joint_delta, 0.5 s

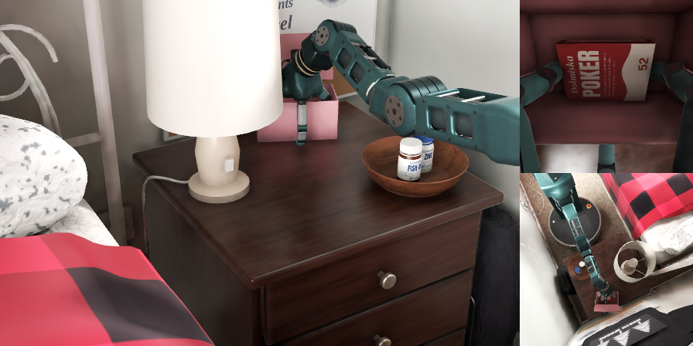R joints 3 69 37 21 -64 137, 773 -15 549, 19 -9 -98, -82 -56 -10, 90, tips 0 -59 153, 50 29 152, -36 21 152. Torso joints 185. Camera -506 782 1248, 77 -42 -47, -49 -87 -2

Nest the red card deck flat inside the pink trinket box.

R502524443511513493485t499510500i490488499m499500500
